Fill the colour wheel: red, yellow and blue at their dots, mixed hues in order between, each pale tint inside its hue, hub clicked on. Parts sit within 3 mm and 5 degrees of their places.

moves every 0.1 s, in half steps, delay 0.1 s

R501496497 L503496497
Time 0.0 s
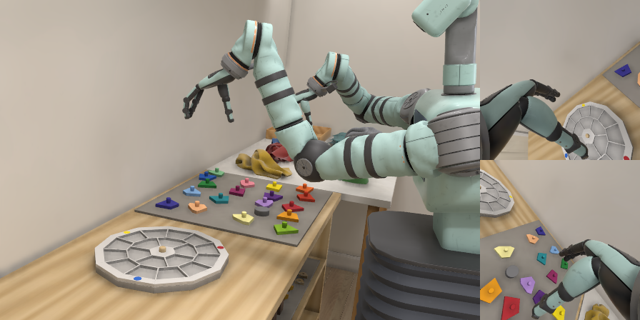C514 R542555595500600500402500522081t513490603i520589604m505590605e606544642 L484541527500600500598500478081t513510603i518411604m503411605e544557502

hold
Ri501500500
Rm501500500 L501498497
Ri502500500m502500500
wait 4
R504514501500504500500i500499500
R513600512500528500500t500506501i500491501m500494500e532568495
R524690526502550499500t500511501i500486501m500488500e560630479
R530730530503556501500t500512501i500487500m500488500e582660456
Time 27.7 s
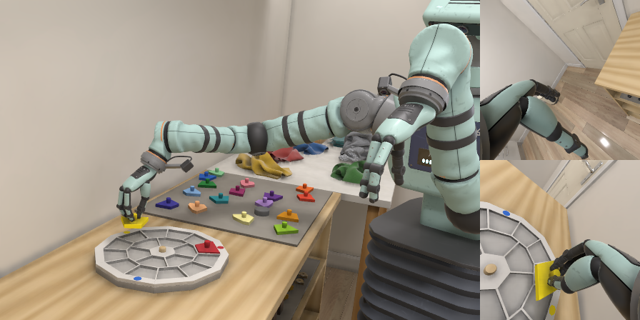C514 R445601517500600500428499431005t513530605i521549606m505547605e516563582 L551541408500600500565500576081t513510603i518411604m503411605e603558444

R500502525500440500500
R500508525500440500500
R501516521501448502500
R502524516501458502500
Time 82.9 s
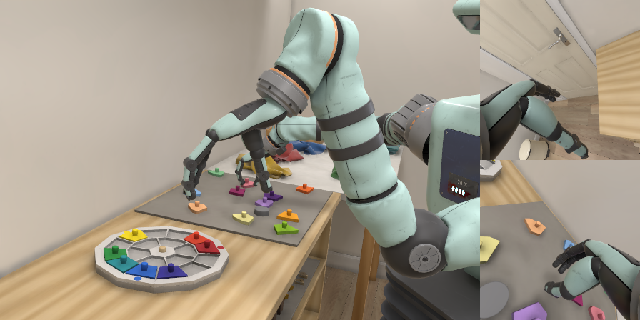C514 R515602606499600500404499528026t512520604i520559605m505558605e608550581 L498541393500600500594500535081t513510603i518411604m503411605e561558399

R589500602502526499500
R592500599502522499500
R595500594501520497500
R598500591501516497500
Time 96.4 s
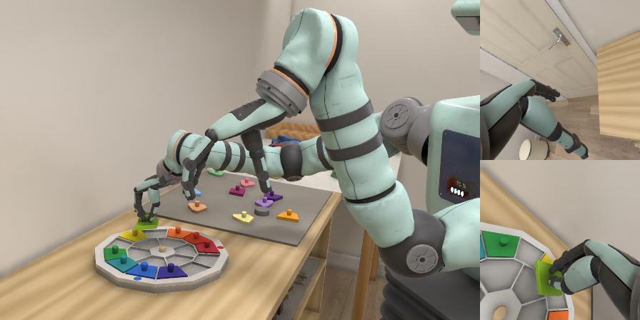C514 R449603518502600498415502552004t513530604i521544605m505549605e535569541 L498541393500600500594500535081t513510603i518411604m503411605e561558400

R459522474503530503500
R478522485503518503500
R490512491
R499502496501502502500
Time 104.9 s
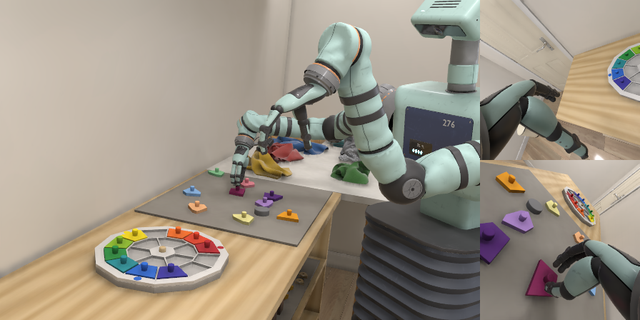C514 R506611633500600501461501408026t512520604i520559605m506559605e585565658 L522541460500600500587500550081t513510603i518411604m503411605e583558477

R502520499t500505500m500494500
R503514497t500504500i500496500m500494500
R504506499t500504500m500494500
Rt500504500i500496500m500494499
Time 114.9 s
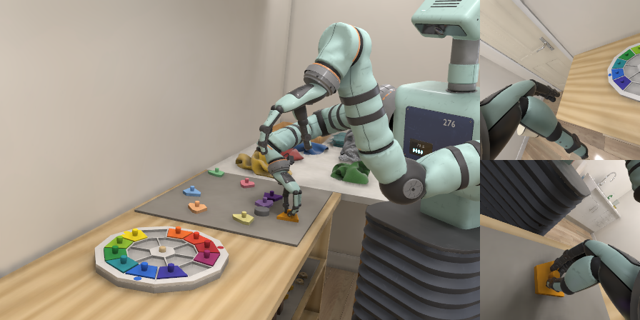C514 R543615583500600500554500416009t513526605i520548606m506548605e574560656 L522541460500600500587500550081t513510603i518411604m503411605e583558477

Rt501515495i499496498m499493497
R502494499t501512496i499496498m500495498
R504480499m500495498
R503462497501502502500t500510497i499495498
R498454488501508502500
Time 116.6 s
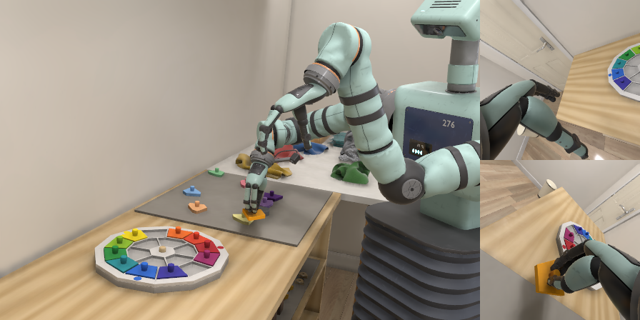C514 R513602546501600501447502415006t513530605i520549605m505547605e547567635 L522541460500600500587500550081t513510603i518411604m503411605e583558477

R417496457499570503500
R413496463501570504500
R412498467501568504500
R408496473501568502500
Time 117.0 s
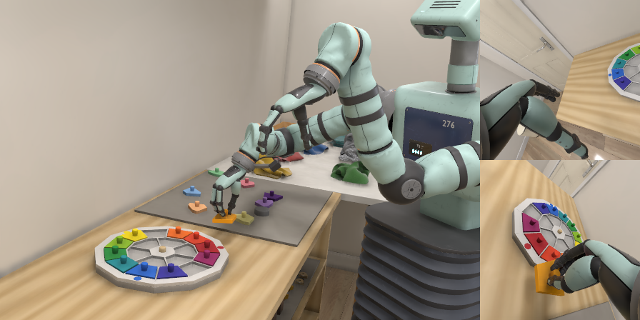C514 R495602537502600500412502453006t513530605i520549606m505547605e538573617 L522541460500600500587500550081t513510603i518411604m503411605e583558477

R404496481501570502500
R402500486501570504500
R401504490501568504500t500513495i499492497m500494497
R414512496501558504500
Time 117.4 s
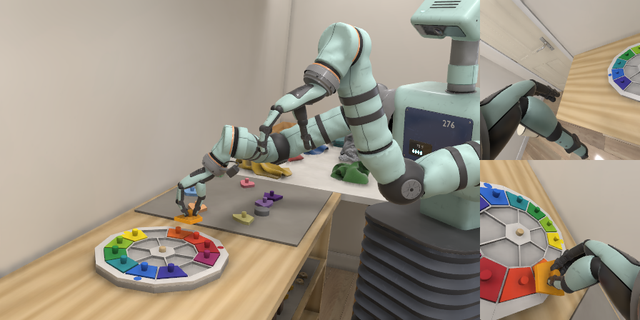C514 R473602532502600500400502503006t513530605i520549606m505547605e531573596 L522541460500600500587500550081t513510603i518411604m503411605e583558477

R432522501501546504500
R455526503501532504500
R473524503501520504500
R488512502
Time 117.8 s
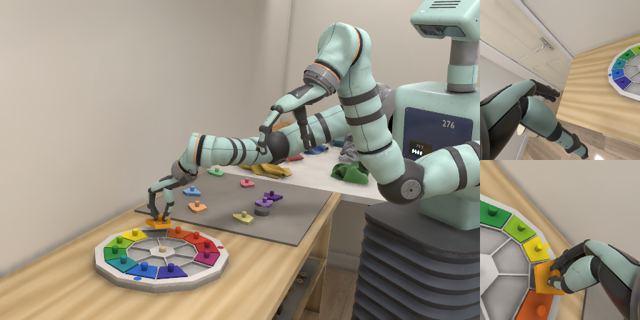C514 R457607532502600499407502538005t513530605i521549605m505547605e528568580 L522542460500600500587500550081t513510603i518411604m503411605e583558477

R500502500501502502500
hold
hold
hold
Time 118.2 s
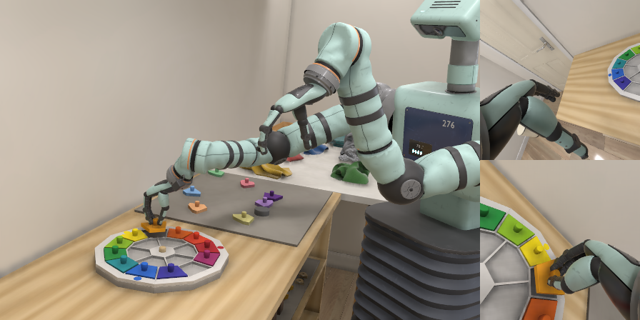C514 R455609532501600499409501541005t513530605i521549605m505547605e528568578 L522541460500600500587500550081t513510603i518411604m503411605e583558478

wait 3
R504496501
hold
R503496501
hold
R504498501500504500500i498492496
R506502500501508502500
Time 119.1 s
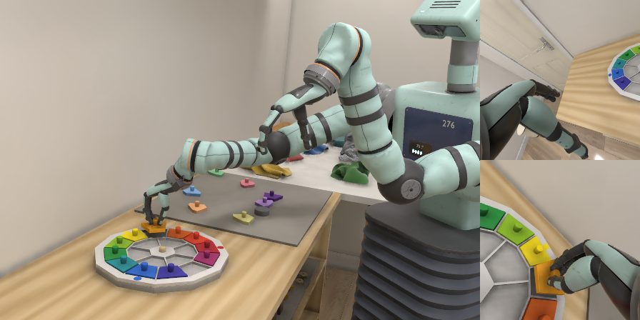C514 R455610532501600500409501541005t513530605i521549605m505547605e528568578 L522541460500600500587500550081t513510603i518411604m503411605e583558477

R506506498503508501500
R504510499
R504510499500502500500
R504508501
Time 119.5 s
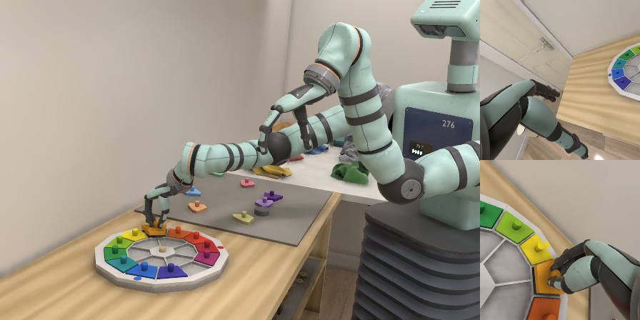C514 R456612532501600501411500546005t513530605i520548604m505547605e529568576 L522541460500600500587500550081t513510603i518411604m503411605e583558477

R504504501
R504502499
hold
hold
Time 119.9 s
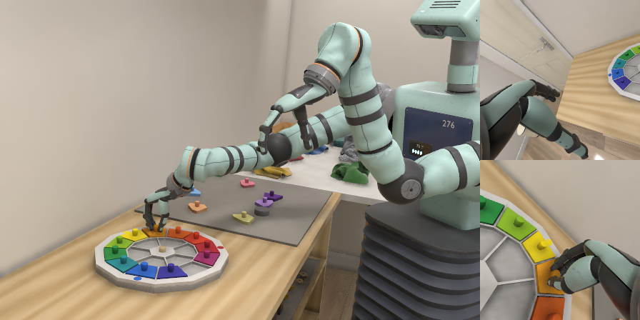C514 R456614532501600500411500546005t513529605i520548604m505546605e529569575 L522541460500600500587500550081t513510603i518411604m503411605e583558477

R503496501t501510496i498494498m500496498
Rt500503499i499498499m500499499
R504494501t500499500i500501500m500501500
Rt500499500m500501500
R504494501t500499500i500502500m500502500
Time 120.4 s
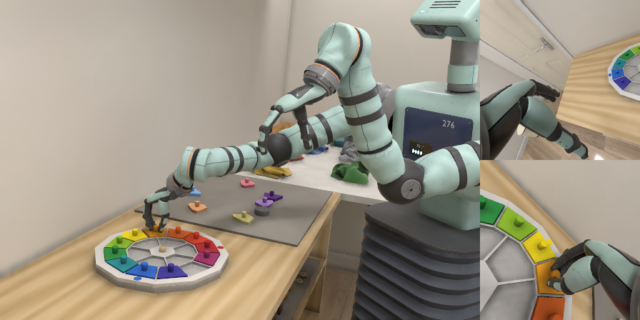C514 R456614532501600500411500546008t513528605i520549604m505547605e529569575 L522541460500600500587500550081t513510603i518411604m503411605e583558477

R503490501t500498500i500502500m500503500
R502478499t500495500i500506500m500508500
R504464501500498500500t500493500i500509501m500510500
R514460510500492500500i500506501
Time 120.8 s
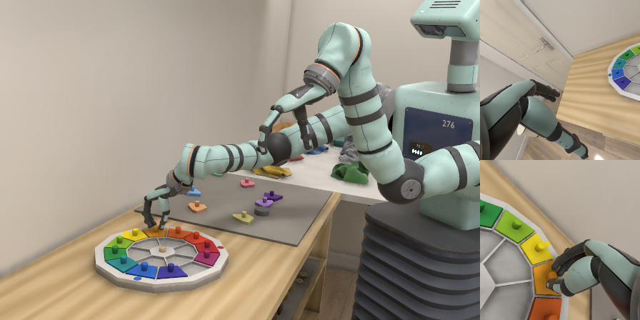C514 R455611532500600500411500546017t512524605i520554605m505553605e529568576 L522541460500600500587500550081t513510603i518411604m503411605e583558477

R526464525500484500500m500504500
R539468545500472500500m500501500e507514585
R554470564499462498500e515514615
R569480582499450498500e528510641
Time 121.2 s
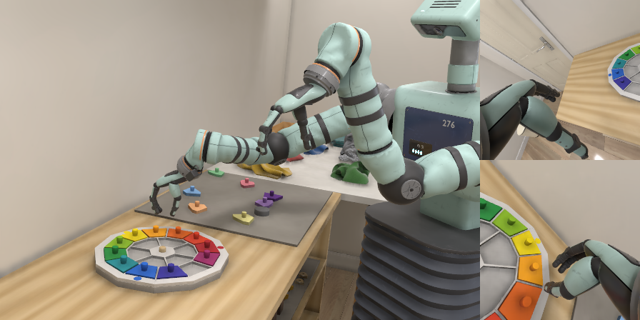C514 R460605537500600500406500534026t512520605i520559606m505559605e530570588 L522542460500600500587500550081t513510603i518411604m503411605e583558477

R579490593499442498500
R585494597501438497500
R585496597501436497500
R585496597501436497500
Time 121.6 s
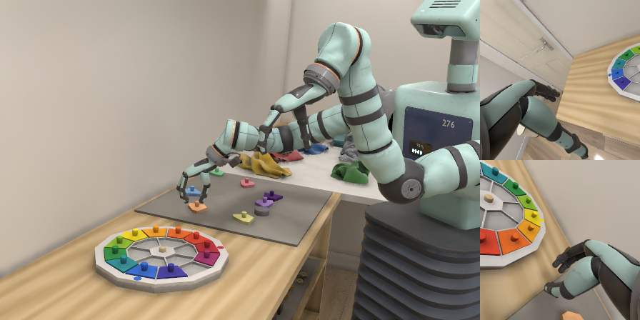C514 R478602559500600500401500488026t512520605i520558606m505559605e539570621 L522541461500600500587500550081t513510603i518411604m503411605e583558477

R585496597501438497500e590438623
R585498595501438496500e597436606
R585498595499436496500e598436586
R585498595499436498500e600452567
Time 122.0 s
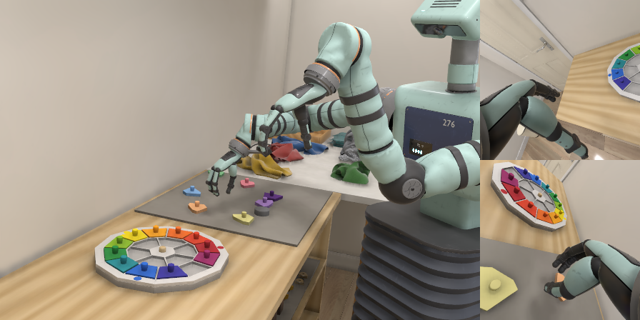C514 R496602581500600501417501444026t512520605i520558606m505559605e559558649 L522541461500600500587500550081t513510603i518411604m503411605e583558477

R583496598500438500500e605478550
R581496598500438500500e599496535
R581498598501438497500e588508522
R583502598501438497500
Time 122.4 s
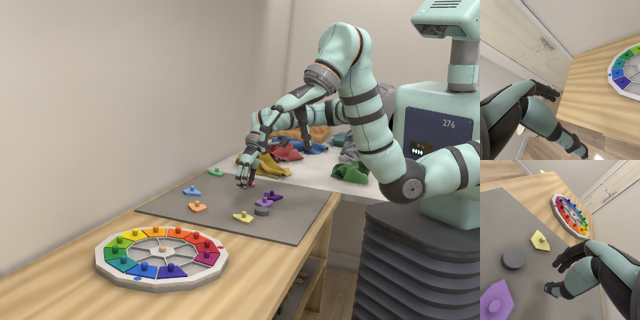C514 R512602599499600500447500415026t512520605i520558606m505559605e582552661 L522541460500600500587500550081t513510603i518411604m503411605e583558477

R582508594501438497500
R570518584501446497500
R556526567501458497500
R539530545501472497500
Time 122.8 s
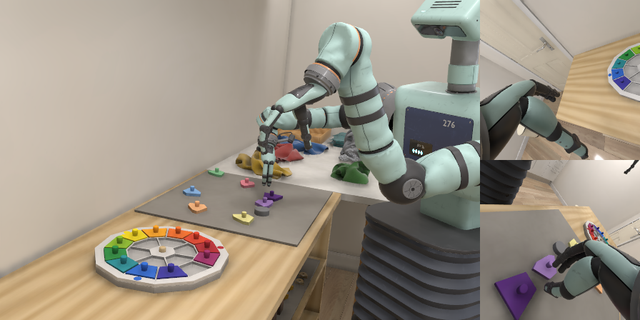C514 R528604619499600500489500401026t512520605i520558606m505559605e597554663 L522541461500600500587500550081t513510603i518411604m503411605e583558477

R526530527501482497500
R514518514
hold
hold
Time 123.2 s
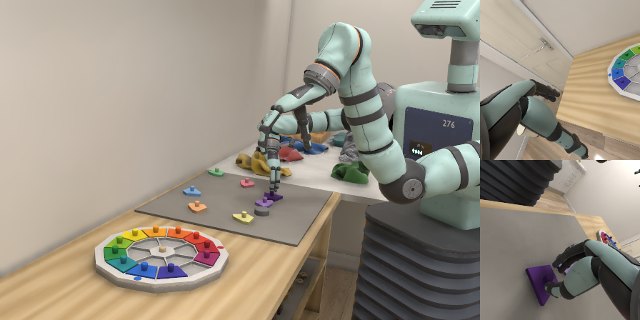C514 R534610626500600500504500400026t512520605i520558606m505559605e600555663 L522541460500600500587500550081t513510603i518411604m503411605e583558477

hold
R504508499t500506500i500494500m500495500
R502520499
R502520499t500506500i500494500m500495500
R502514499t500505500i500494500m500495500
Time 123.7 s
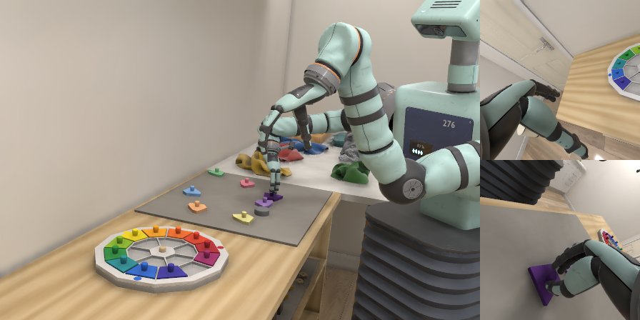C514 R534612626500600501504501400021t512522605i520556606m505556605e600557663 L522541460500600500587500550081t513510603i518411604m503411605e583558477

R502506499t500505500i500494500m500495500
Rt500505500i500493500m500495500
Rt500502500i500493500m500495500
Rt500504499i499497499m500498499
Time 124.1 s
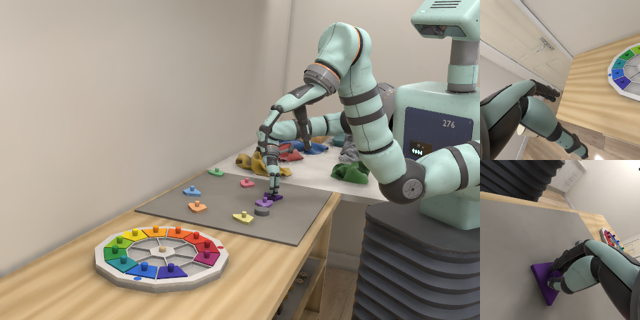C514 R534615626500600501504501400009t513528605i521548606m505550606e600558662 L522541460500600500587500550081t513510603i518411604m503411605e583558477

Rt501510497i498497498m500497498
Rt502515495i498495497m500495497
Rt502513495i499496497
Rt501510497i499498498m500496498
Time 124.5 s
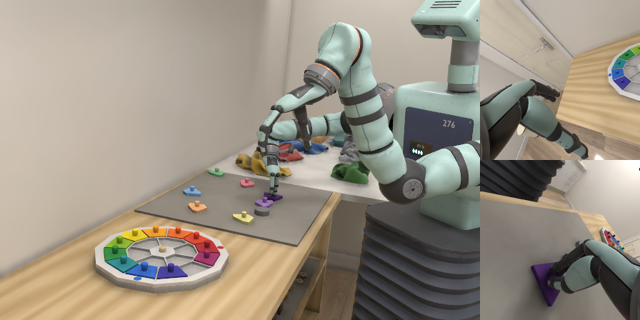C514 R534615626500600501504501400006t512529605i520545606m505549605e600558662 L522541460500600500587500550081t513510603i518411604m503411605e583558477

R502494499i499497497
R502480499
R501462497t501509497m500495498
R497454484
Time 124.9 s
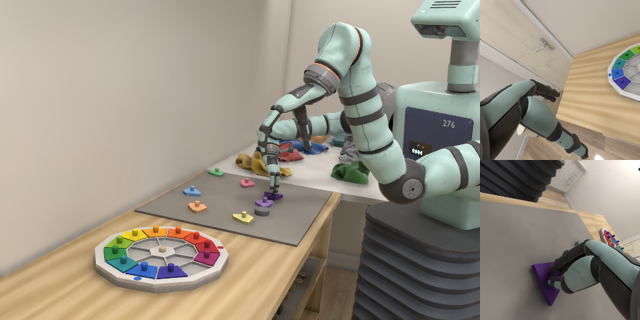C514 R534614626500600501504501400006t513530605i520547605m505550605e600557662 L522541460500600500587500550081t513510603i518411604m503411605e583558477

R492454465500504500500
R480458437500508500500
R470466415498514501500
R461478391498520501500t501510496m499494497
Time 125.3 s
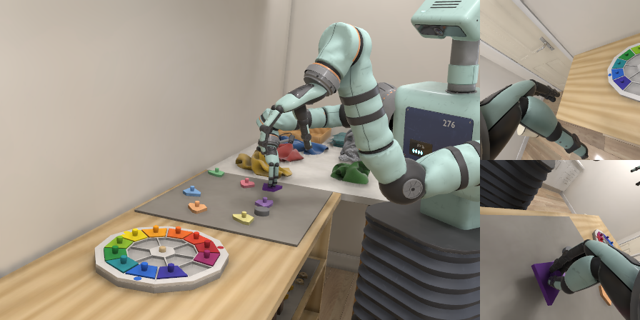C514 R532606621500600501502501400006t513530604i520547605m505550605e596552664 L522541461500600500587500550081t513510603i518411604m503411605e583558477

R455486374500524500500t501512496i499495498m499493497
R453492368499530503500t501513496i498494498
R455494365499534503500m500493497e402500469
R455494365499538503500e394500457
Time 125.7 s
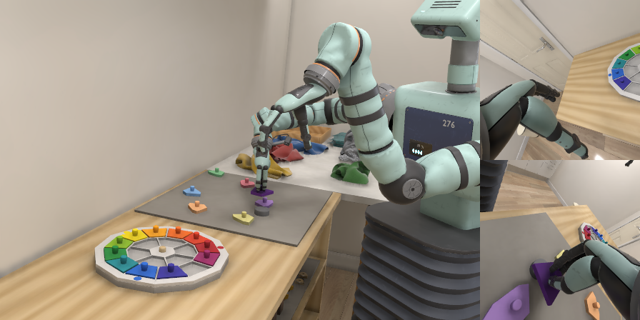C514 R523602596501600502486502401005t513530604i520547605m505550605e579551661 L522541460500600500587500550081t513510603i518411604m503411605e583558477

R453494366497544503500e393514442
R453496368497548503500e400546427
R453494366497552503500e407574406
R453494366497556503500e413584385
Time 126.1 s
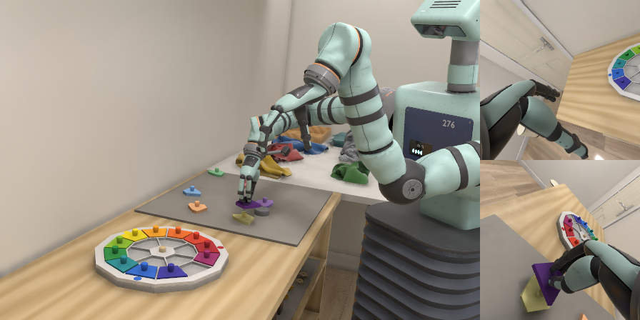C514 R511603564502600502453503412005t513531604i520547605m505550605e555554648 L522541460500600500587500550081t513510603i518411604m503411605e583558477

R454494364497560503500e418578364
R453496362499564503500e428568343
R452494364499566503500
R455494365499570504500
